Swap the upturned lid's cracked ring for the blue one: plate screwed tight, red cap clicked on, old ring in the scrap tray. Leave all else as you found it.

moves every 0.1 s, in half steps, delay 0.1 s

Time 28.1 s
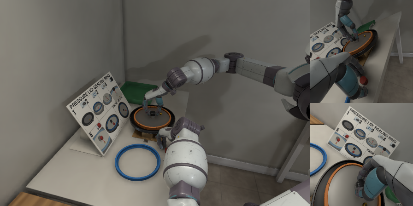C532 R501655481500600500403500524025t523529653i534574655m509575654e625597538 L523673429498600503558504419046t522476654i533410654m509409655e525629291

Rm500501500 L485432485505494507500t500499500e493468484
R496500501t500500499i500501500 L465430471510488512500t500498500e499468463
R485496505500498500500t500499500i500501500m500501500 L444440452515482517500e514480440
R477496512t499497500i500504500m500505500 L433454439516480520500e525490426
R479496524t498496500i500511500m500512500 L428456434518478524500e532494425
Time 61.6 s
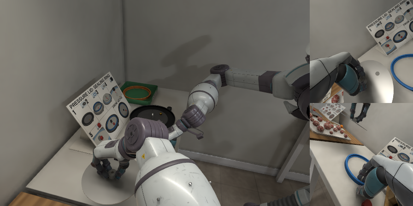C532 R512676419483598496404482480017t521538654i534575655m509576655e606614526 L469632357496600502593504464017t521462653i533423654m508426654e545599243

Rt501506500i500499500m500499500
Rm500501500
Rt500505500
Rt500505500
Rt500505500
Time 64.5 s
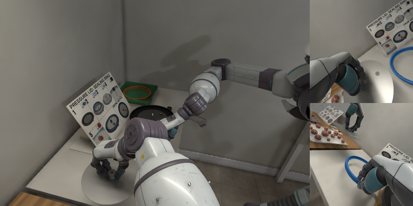C532 R512654421482598496404482481002t523551652i533573655m510573654e606602529 L469632357496600502593504464017t521462653i533423654m508426654e545599243

R521440566500514500500e551460533
R528466585500518500500e570474537
R530486596500518500500e584486537
R529494600500520500500e587488534
R529500598500520500500e588490530
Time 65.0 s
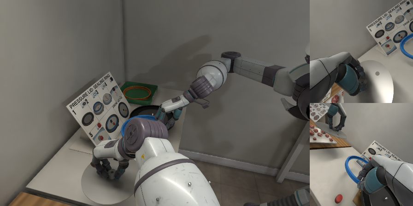C532 R519645444482598499402482496002t523551652i533573655m510573654e625595538 L469632357496600502593504464017t521462653i533423654m508426654e545599243

R530500596502520500500e585490525
R530500596502520500500e584490521
R530502596502520500500e580488516
R528506593500520500500
R526514583500518502500
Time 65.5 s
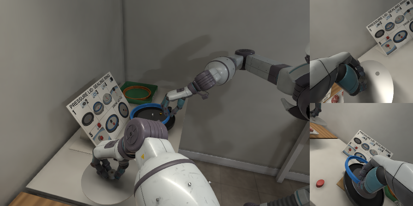C532 R527646470482598502403482515002t523551652i533573655m510573653e648593544 L469632357496600502593504464017t521462653i533423654m508426654e545599243

R518526551501510504500
R509534518503504507500
R500524502
R498510500
R500500498
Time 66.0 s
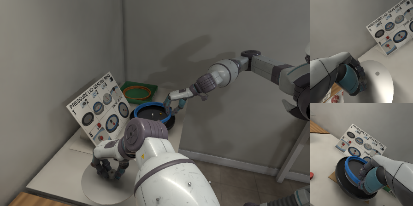C532 R529652477479598504404479519002t523551652i533574655m510573653e655595545 L469632357496600502593504464017t521462653i533423654m508426654e545599243

hold
hold
hold
R494502499499500496500
R490506498496500491500
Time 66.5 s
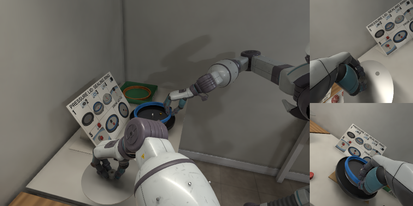C532 R528652477482598503404481519002t523551652i533574655m510573653e654595544 L469632357496600502593504464017t521462653i533423654m508426654e545599243

R490512498495500493500
R496516499497500495500
R507514497500500500500
R513510496501500504500
R513510496501500506500
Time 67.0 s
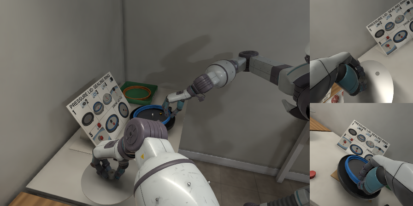C532 R529656476483599502403483520002t523551652i533574655m510573654e652596544 L469632357496600502593504464017t521462653i533423654m508426654e545599243

R511512498501500506500
R509514498503500507500
R507516497502502509500
R506514499502500511500e507504497
R506514499502500509500
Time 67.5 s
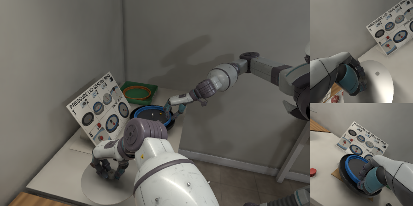C532 R529660476476597504405476519002t523551652i533574655m510573654e655598544 L469632357496600502593504464017t521462653i533423654m508426654e545599243

R504508499
R502504498500500502500
hold
hold
Rt505526488i498484494m498488494
R502500500500502500500t502509497i499495498m499496498
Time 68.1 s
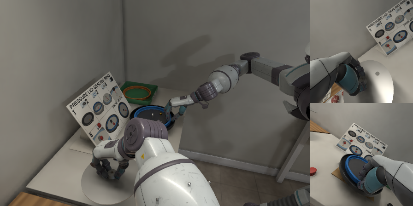C532 R529661476475597504405474520002t523551652i533574655m510573654e656598544 L469632357496600502593504464017t521462653i533423654m508426654e545599243

Rt500499500i500501500m500501500
R502498500500500500500
Rt500499500
Rt500498500i499500500m500500499
R500492500t500496500i499502499m500502499
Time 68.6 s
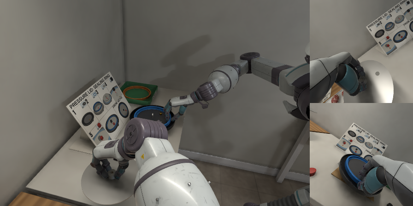C532 R529661476475597504405474520006t523550652i533577656m510576654e655598544 L469632357496600502593504464017t521462653i533423654m508426654e545599243

R500482500t500494500i499503499m500503499
R498468502t500495500i500503499m500503500
R498460502t500495500i501500500m500501500
R498458500t499496501i501498500m499499501
R500464500t499496501i501497500m499498501
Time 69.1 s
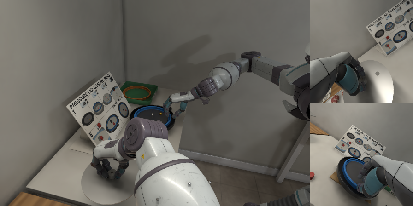C532 R529651476474597504405474520016t522542653i533578655m510578654e656596545 L469632357496600502593504464017t521462653i533423654m508426654e545599243

R502480500m499498501
R500492500
hold
hold
R502494521507496504500t500497500i500502500m500502500 L506498522500502500500
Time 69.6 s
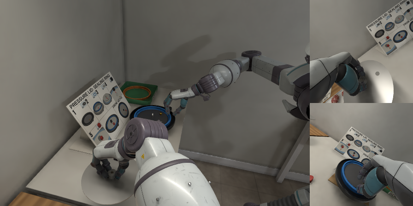C532 R529650476475597504405474520016t522540653i534576654m509577654e656595545 L469632357496600502593504464017t521462653i533423654m508426654e545599243

R506488542514494509500t500494500i500505500m500505500 L515500548500506500500
R509482565522492515500t500491500i500508500m500509500 L523502576500510500500
R512480582525488517500t500489500i500510500m500510500 L528502593498512500500e456514556
R511488596522486513500t500489500i500511500m500511500 L530504602498514500500e452512566
R510502602517484506500t500491500i500509500m500508500 L530502602500514500500e453512570
